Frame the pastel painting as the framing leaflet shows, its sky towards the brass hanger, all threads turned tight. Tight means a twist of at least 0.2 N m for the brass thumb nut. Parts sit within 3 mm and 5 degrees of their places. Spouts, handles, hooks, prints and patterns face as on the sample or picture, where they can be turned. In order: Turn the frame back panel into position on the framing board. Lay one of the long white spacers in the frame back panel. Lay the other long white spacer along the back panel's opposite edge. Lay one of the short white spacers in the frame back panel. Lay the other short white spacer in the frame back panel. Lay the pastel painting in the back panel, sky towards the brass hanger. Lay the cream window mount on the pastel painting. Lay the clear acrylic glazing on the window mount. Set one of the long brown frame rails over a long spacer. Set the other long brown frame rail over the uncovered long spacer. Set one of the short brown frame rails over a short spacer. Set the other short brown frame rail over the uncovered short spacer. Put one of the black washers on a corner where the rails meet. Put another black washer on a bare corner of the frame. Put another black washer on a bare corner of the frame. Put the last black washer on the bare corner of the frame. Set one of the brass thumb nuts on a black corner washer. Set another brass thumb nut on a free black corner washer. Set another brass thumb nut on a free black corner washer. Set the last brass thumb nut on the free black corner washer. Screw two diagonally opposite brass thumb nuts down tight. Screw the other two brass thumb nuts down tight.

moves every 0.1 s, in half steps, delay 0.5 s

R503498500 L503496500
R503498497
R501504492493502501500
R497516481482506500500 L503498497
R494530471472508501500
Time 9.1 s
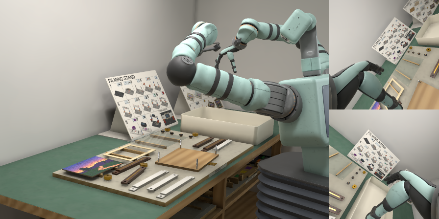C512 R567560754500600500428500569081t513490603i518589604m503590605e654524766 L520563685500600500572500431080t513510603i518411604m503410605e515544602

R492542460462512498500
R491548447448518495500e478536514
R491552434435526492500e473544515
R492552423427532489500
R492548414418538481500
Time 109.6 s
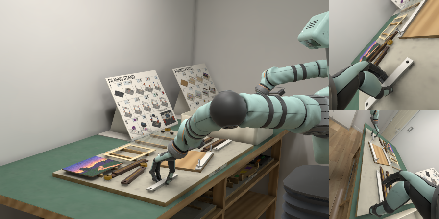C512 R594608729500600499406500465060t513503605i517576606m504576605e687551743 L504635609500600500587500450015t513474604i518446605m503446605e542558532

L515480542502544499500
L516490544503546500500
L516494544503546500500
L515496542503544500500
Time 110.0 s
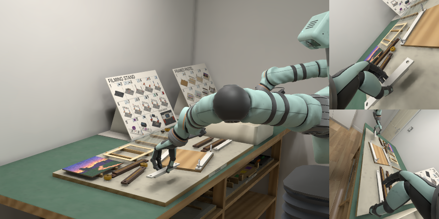C512 R594608729500600499406500465060t513503605i517576606m504576605e687551743 L504623611500600500583500444015t513474604i518446605m503446605e544553530

L517498541503544500500
L517498541502546499500
L516496544502546499500
L516498544501546502500
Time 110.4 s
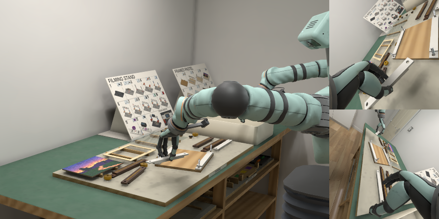C512 R594609730500600499406500465060t513503605i517576606m504576605e687551743 L508617620500600501561500421015t513474604i518446605m503446605e542552533

L517498541501544502500
L517496541503544500500e482522544
L517496541503546500500e483524548
L517498541503544500500e483528557
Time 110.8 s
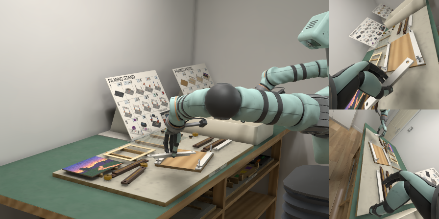C512 R594608729500600500406500465060t513503605i517576606m504576605e687551743 L511617630501600502531501405015t513474604i518446605m503446605e538555539

L513508534503534500500
L510514523501524502500
L506512510501514502500
L503508503
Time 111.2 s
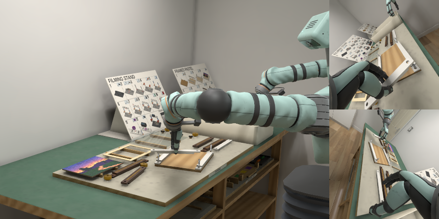C512 R594608730500600500406500465060t513503605i517576606m504576605e687551743 L514617640502600502497502400015t513474604i518446605m503446605e534559548

L502504499500500500500
L502502496
hold
hold
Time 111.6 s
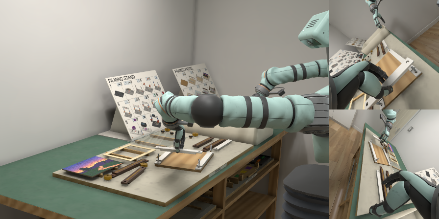C512 R594609730500600499406500465060t513503605i517576606m504576605e687551743 L517619648503600503470503405015t513474604i518446605m503446605e532565557

hold
hold
hold
L502506499498498501500
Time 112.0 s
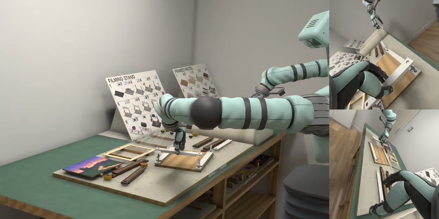C512 R594608729500600499406500465060t513503605i517576606m504576605e687551743 L517621648502600503468504405015t513474604i518446605m503446605e531566558

L500514500497498503500
L502514499
L502512499
L502508499
L502506499
hold
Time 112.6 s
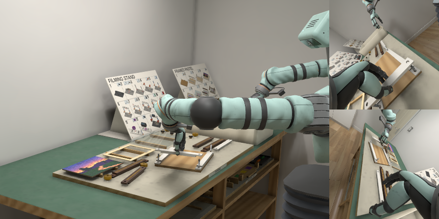C512 R594608730500600499406500465060t513503605i517576606m504576605e687551743 L517622648502600503469503405015t513474604i518446605m503446605e531566558

hold
hold
hold
hold
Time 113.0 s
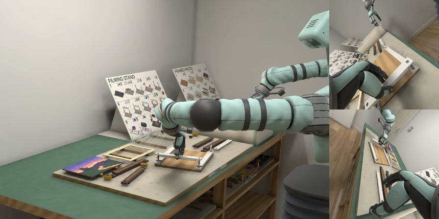C512 R594609730500600499406500465060t513503605i517576606m504576605e687551743 L517625648501600502469502405015t513474604i518446605m503446605e531568559

L502500496
L500504494
L500514497
L502522499
L502522499
L503518497
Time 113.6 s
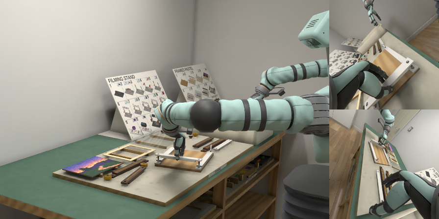C512 R594609730500600499406500465060t513503605i517576606m504576605e687551743 L517626648501600502469502405015t513474604i518446605m503446605e531568559

L503510497
hold
hold
hold
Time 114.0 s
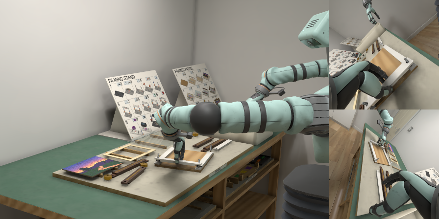C512 R594609730500600499406500465060t513503605i517576606m504576605e687551743 L517630648501600502469502405015t513474604i518446605m503446605e531570559

hold
R485502495495514497500t500504500i500497500m500494500 L502498499t501494499i499504499m500502499
R468506493489530493500t500510500i500491500m500489500 Lt499500500i500501500m500501500
R457510492484540490500t500511500i500490500m500488500 Lt500501500i500499500m500499500
R451512489481544490500t500510500i500490500m500493500 Lt500501500i500498500m500498500
R448514489481548490500t500504500i500496500m500494500 Lt500502500i500497500m500497500
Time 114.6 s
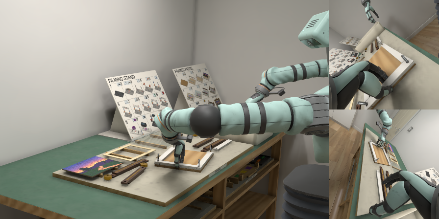C512 R594608730500600499406500465060t513503605i517576606m504576605e687551743 L517632648501600502469502405015t513474604i518446605m503446605e531572559

R447514487479550491500t500503500i500495500 L500494497t500502500i500497500m500497500
R448514489479550491500t500503500 L502476499t500509500i500490500m500492500
R448516489481548490500t500503499i500496499m500499499 L503452495500498500500t500511500i500490500m500491500
R451532489481546490500t501511498i500491498m500496499 L505430478500492500500e503454476
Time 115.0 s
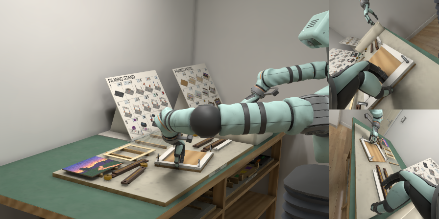C512 R588610728504600491401502484045t513510605i517568606m504566606e681554745 L517632648501600502469502405018t513475604i518445605m503445605e531572559

R457544490482542492500t500501500i501500500m499500500 L506420455500486500500i500497500
R475546492489528493500 L508434427497478500500
R490540495496512498500i500504501 L510458404497472500500
R500522497m500501500 L514472393499468498500
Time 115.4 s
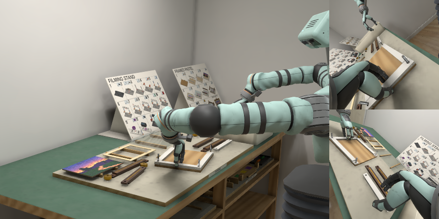C512 R576614726505596474403511519033t513515605i517562606m504561606e669560747 L517631648501600502469502405025t513478604i518441605m503441605e531571559

L514476393499466498500
R502498499 L512478395499468498500
L512480400497470500500
L510484420497476500500
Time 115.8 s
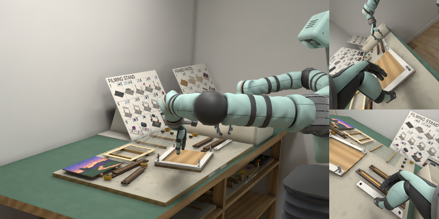C512 R567623724503592461413522545027t513520604i518559605m503560605e658565748 L517616638501600501479501402041t513487604i518433605m503434605e534560548

L507488447499482498500
L503492473
hold
L502498499
